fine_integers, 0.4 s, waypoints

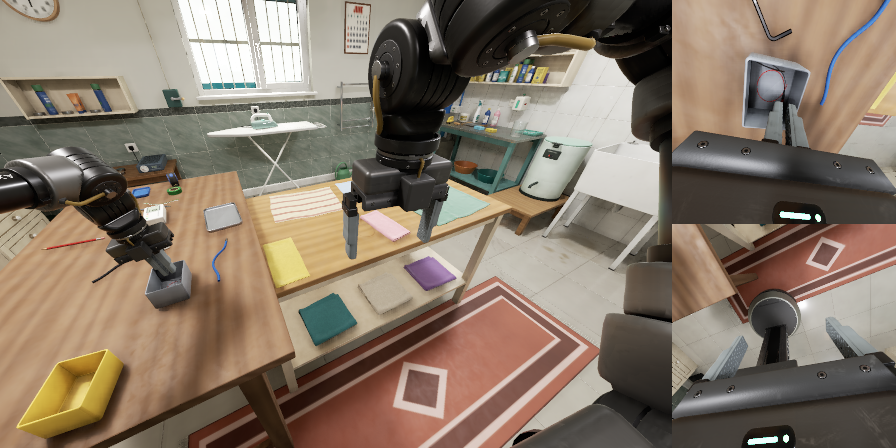R 336 -179 299, 0 0 -100, 0 -100 0, 110. L 641 268 82, 2 -17 -99, 14 -98 17, 6. Base. Camera 111 -26 507, 79 -25 -56, -30 -95 0
33591,-17942,29884,31405,8,57,11000,64150,26829,8214,29636,2092,160,639,0,0,0

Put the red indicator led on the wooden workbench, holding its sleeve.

33689,-18010,29841,31415,5,49,11000,64876,25659,1598,29784,2095,181,819,0,0,5
